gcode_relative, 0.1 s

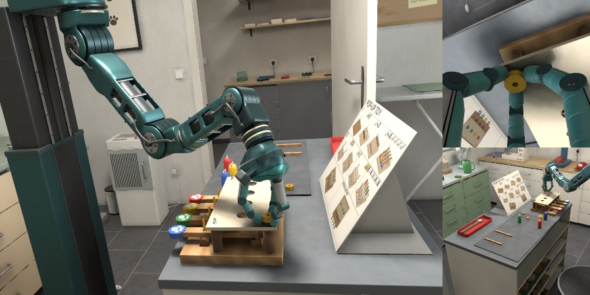R 556 -274 111, 0 0 -100, -63 78 0, 22, tips 0 -20 152, 16 9 152, -16 9 152. Base. Camera 612 -959 466, -19 94 -28, 98 17 -10

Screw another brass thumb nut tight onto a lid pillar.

G91 G1 X0.0 Y0.0 Z0.0 A-0.2 B0.0 C-12.7 S5.6
